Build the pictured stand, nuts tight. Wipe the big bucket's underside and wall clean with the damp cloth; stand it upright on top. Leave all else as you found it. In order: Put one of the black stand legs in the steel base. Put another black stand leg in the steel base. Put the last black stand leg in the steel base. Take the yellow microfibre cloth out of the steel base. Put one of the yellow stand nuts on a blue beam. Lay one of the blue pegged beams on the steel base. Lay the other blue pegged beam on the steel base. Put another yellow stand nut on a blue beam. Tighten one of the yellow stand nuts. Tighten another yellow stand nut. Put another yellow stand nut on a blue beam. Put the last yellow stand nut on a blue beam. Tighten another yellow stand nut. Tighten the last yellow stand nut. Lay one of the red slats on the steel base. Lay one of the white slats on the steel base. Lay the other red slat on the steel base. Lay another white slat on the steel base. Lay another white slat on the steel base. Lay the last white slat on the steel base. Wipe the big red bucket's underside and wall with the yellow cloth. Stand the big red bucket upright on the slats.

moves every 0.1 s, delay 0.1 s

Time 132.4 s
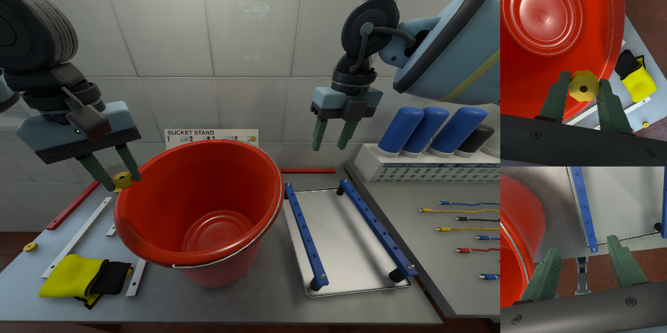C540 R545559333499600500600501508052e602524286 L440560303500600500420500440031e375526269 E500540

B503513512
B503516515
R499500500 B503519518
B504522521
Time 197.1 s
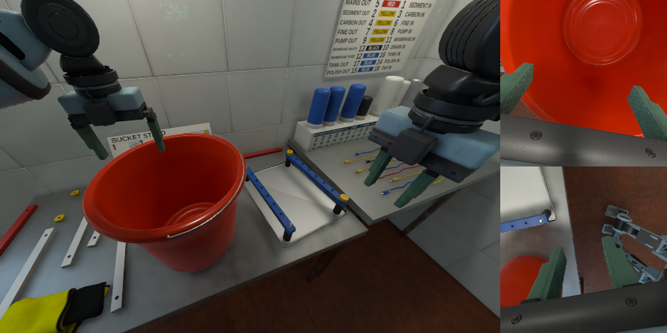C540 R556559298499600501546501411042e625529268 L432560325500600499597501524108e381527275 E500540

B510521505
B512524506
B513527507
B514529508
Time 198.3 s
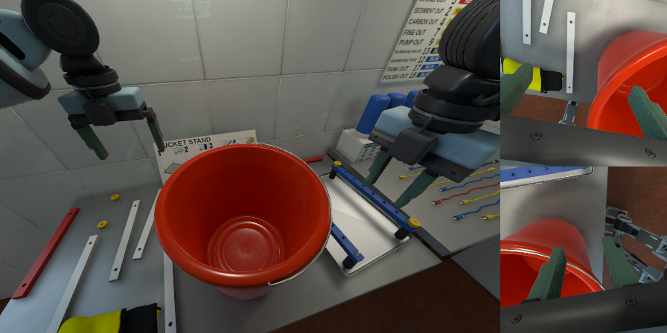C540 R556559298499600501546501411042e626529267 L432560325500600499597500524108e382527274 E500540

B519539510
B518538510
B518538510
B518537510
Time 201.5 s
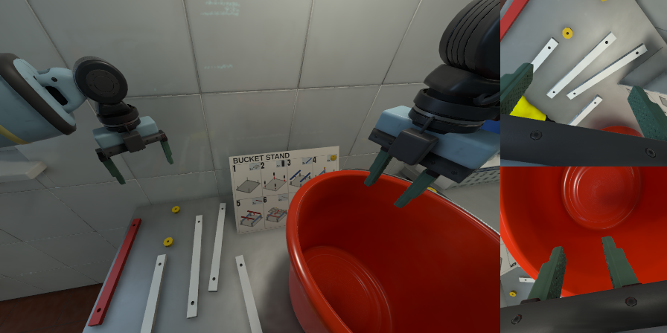C540 R556559297499600501546501411042e624529268 L430579331500600499573501569108e378534276 E500540

L497525508500482500500
L497526508501481500500
L497526507500481500500
L497526507500481500500
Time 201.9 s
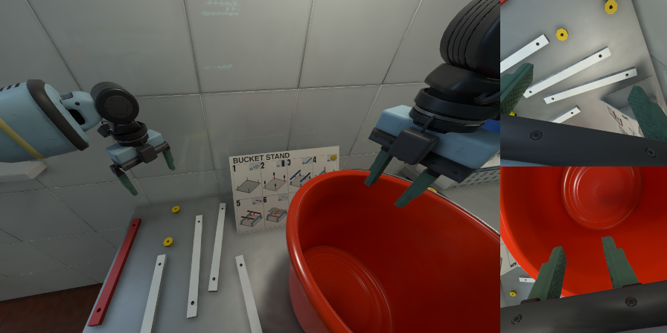C540 R556559297499600501546501411042e624529268 L429591334500600499550501587108e378538277 E500540

L498525508500482500500
L498526508500481500500e503508504
L497525508501481501500e503506503
L497526507500481501500
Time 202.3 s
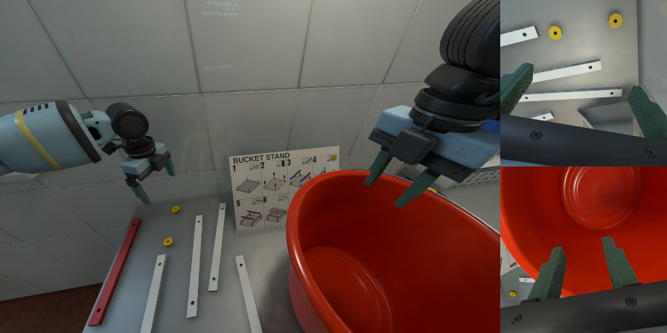C540 R556559297499600501546501411042e624529268 L428602338500600499523501597108e379543279 E500540

L498525507500482500500
L497527507500482500500
L497525508501481500500
L497525508501481500500
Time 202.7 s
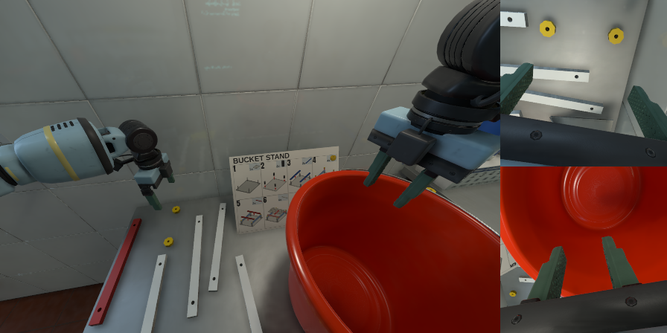C540 R556559298499600501546501411042e624529269 L426614341499600499494501600108e381548281 E500540

L498525507500482500500
L498526507500481500500e506509505
L497526508500481500500
L497526508500481500500
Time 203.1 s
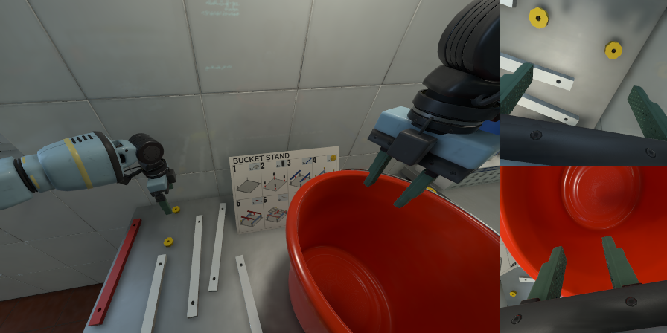C540 R556559298499600501546501411042e624529268 L425625344499600499466501594108e383553283 E500540

L497525508501481500500
L497526507501481500500
L498525507500482500500
L498522507500484500500
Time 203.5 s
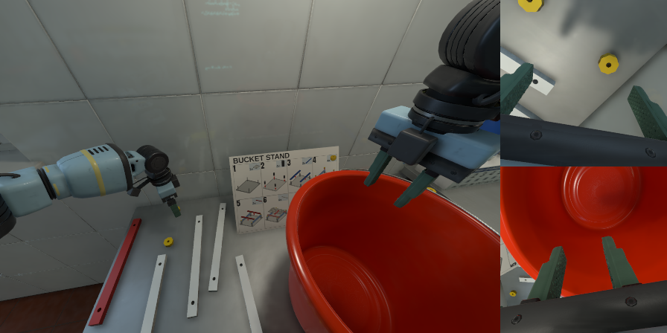C540 R556559298499600501546501411042e624529269 L424637347500600499440501580108e386559285 E500540

L498519506500486500500
L499511503500492500500
hold
hold
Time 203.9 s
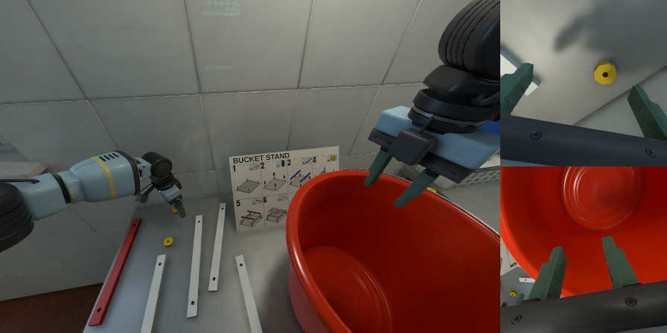C540 R556559298499600501546501411042e624529268 L423643349500600499428501569108e390563286 E500540

hold
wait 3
L501500501
hold
hold
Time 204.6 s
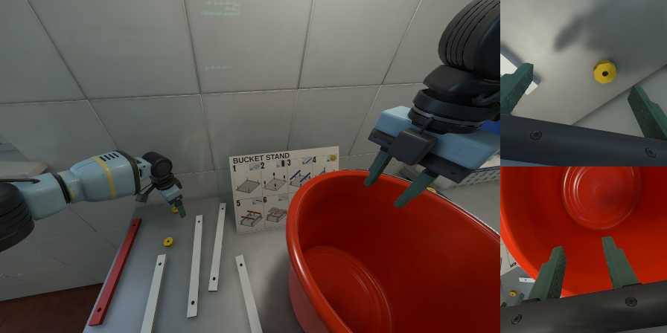C540 R556559298499600501546501411042e624529269 L424643350500600499428501569108e390563286 E500540

hold
R500500500500500500510 L500515500e504504502
L501529500501500500500
L501533500
L500529501
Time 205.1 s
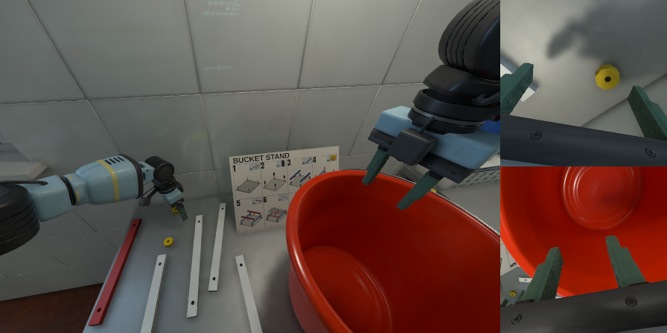C540 R556559298499600500546501411052e624529268 L424650349500600499428500569108e391565287 E500540

L500518500
hold
hold
L500499500500500500460
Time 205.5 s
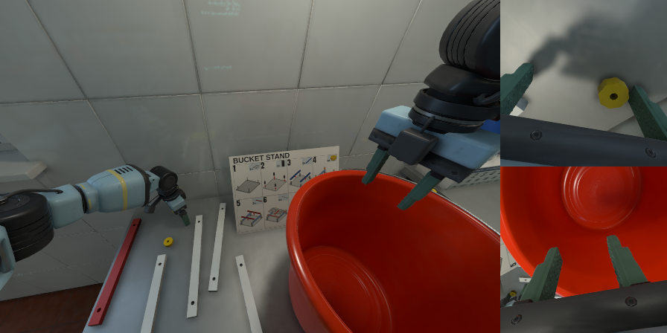C540 R556559298499600501546501411052e624529268 L424658350500600500428500569108e394570287 E500540

L500500500500500500460
L500500500500500500460
L500500500500500500460
L500500500500500500460
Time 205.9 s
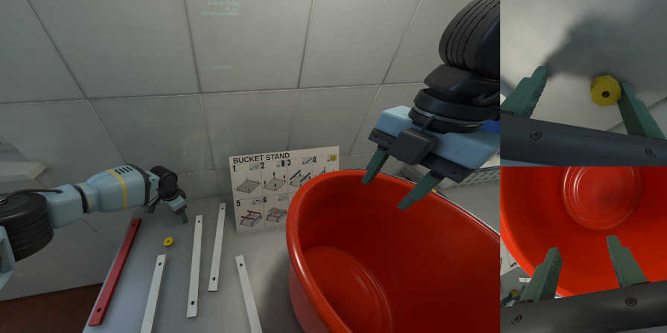C540 R556559298499600501546501411052e624529268 L424657350500600500428500569071e394570287 E500540

L500500500500500500460
L500500500500500500472
hold
hold
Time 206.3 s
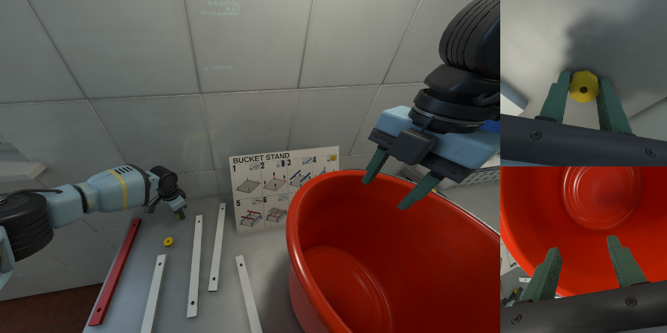C540 R556559298499600501546501411052e624529268 L424657350500600500428500569030e394570287 E500540

hold
L500497499
L502484495
L504470488
L508467476e478477490
L511471465e477478487
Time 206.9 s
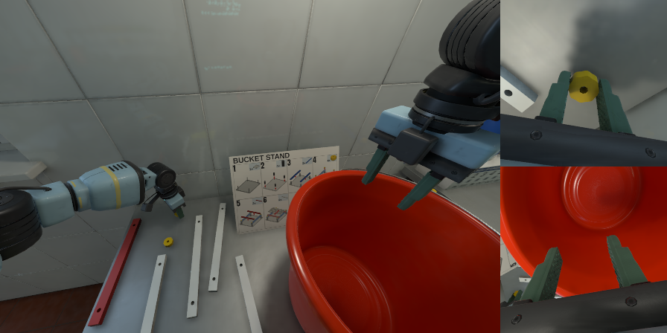C540 R556559297499600500546501411052e624529268 L425653348500600500428500569030e390566285 E500540

L513473461
L513474461
L512478467
L509484475
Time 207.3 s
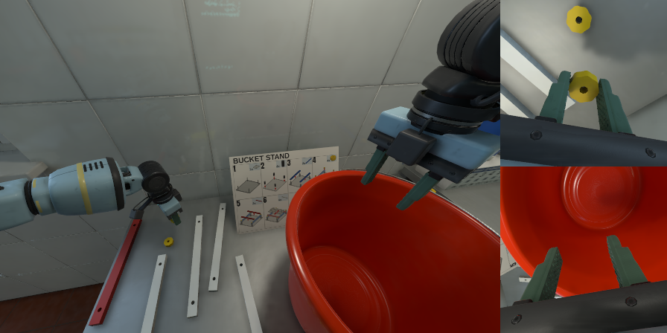C540 R556560298499600500546501411052e624529269 L430638331500600500428499569030e380558279 E500540

L505491486
hold
L500500499
hold
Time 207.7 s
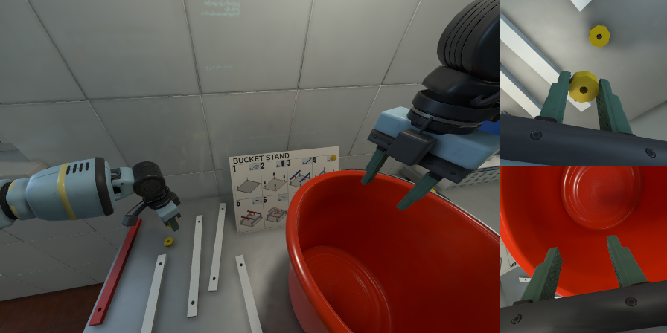C540 R556559298499600501546501411052e624529269 L433634325500600500428500569030e377557277 E500540

B499500501
B494502509
B483505525
B472508542
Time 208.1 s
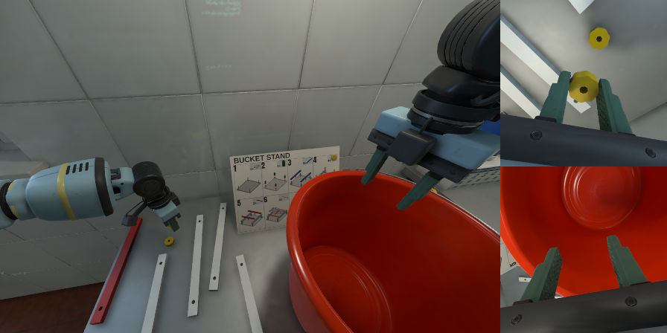C540 R556559298499600500546501411052e623529268 L433634324500600500428500569030e376556275 E500540

B463510554
B456511562
B455511565
B458510561
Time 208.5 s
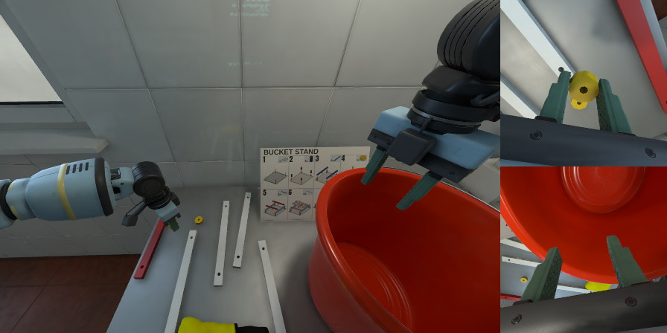C540 R556559298499600500546501411052e624529268 L433634324500600499428500569030e377556276 E500540

B464509553
B474507540
B485505524
B495502511
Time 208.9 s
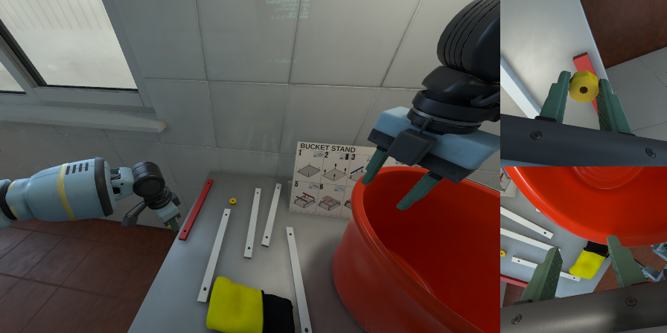C540 R556559298499600501546501411052e623529270 L433634325500600500428500569030e376557275 E500540

B501502513
B502506528
B501510546
B501513558
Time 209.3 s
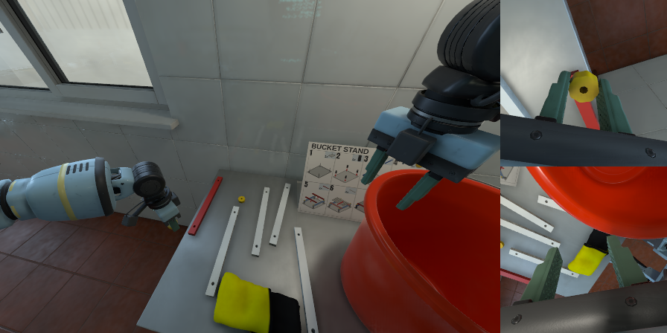C540 R556560298499600501546501411052e622529270 L432634324499600500428500569030e375556275 E500540

B500515565
B500515564
L501500500 B500513559
B501510550
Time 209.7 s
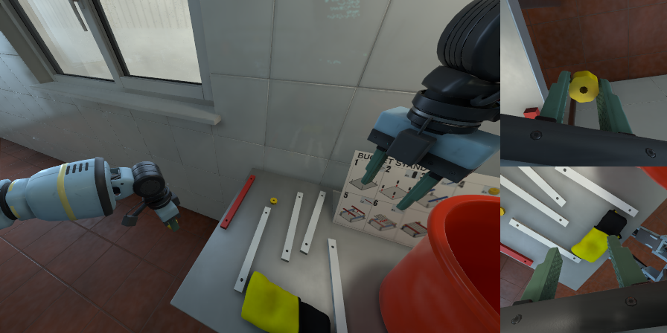C540 R556559298499600500546501411052e624529268 L433634324500600500428500569030e377557276 E500540

B501507536
B500504518
hold
hold
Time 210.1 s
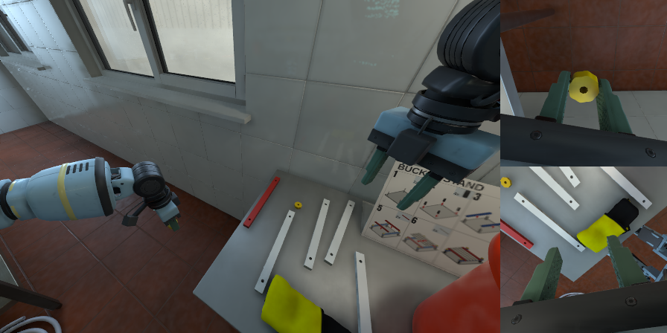C540 R556559298499600500546501411052e624529269 L433634324500600500428500569030e377557276 E500540

hold
hold
hold
hold
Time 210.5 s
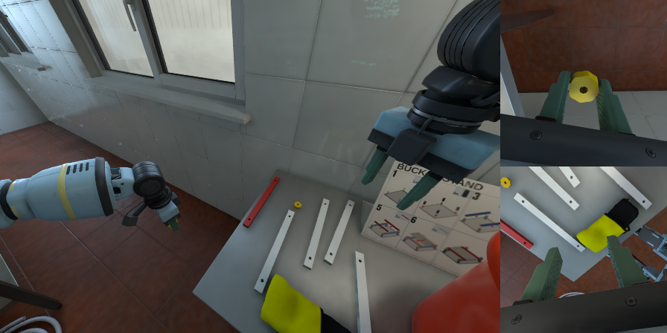C540 R556559298499600501546501411052e624529269 L433634324500600500428500569030e377557277 E500540

hold
R496500515
R491500532
R491501544e481492517
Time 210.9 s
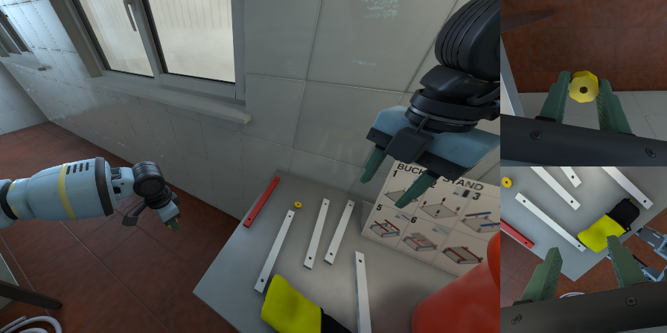C540 R556559300499600501546501411052e622529270 L433634325500600500428500569030e377557277 E500540

R493501550e479490517
R495502553e476495520
R496507552e476502521
R497517550e477505520
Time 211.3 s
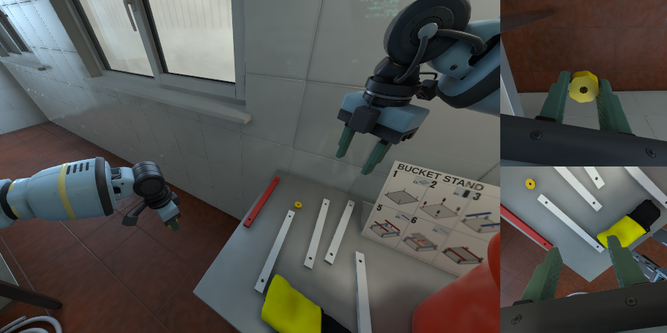C540 R552560321499600500546500411052e613526279 L433634325500600500428500569030e377557277 E500540

R497526547e479509519
R497535539e483516516
R498545530501501500500e489522513
R499548522
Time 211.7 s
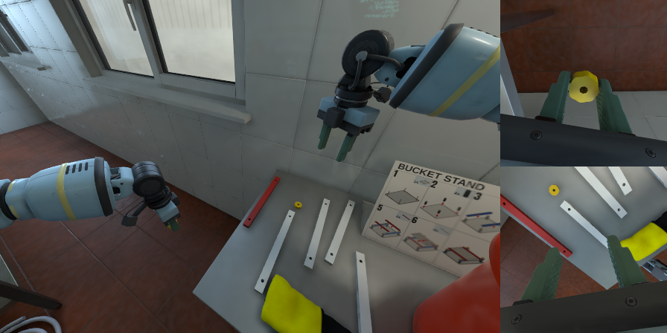C540 R551570341499600500546500411052e604531287 L433634324500600499428500569030e377557277 E500540

R500553517
R500552515
R499552514
R499552514
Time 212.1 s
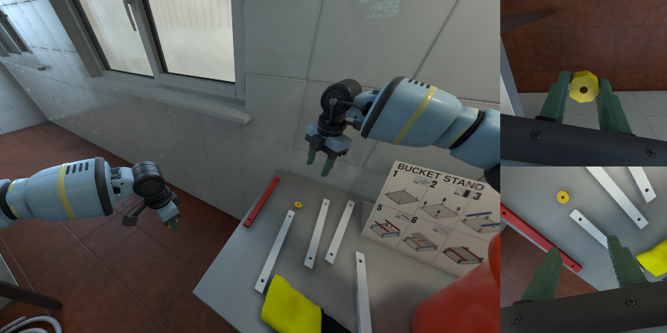C540 R551590349499600500545501411052e601541291 L433634324500600500428500569030e377556277 E500540

R500553514
R500552514
R500552513
R499551513
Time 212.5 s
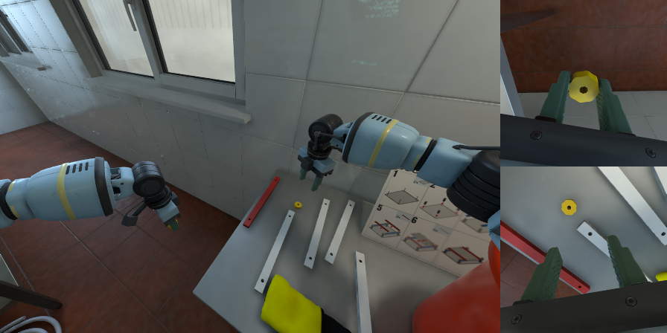C540 R551616356499600500545501411052e596553294 L433634324500600500428500569030e377556277 E500540

R499550513
R499543512
R500534510
R500518505
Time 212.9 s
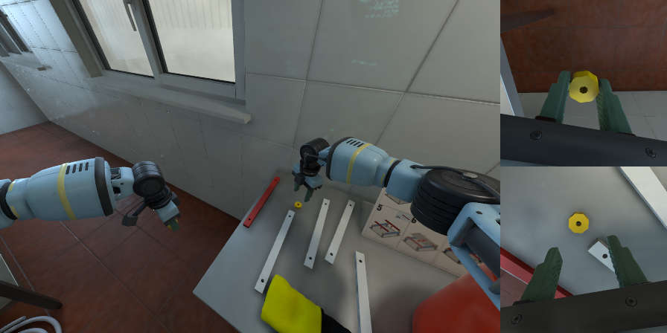C540 R550635361499600500545500411052e587564296 L433634324500600500428500569030e377556277 E500540

R500506501500501500500
hold
hold
R501516500 L500489497
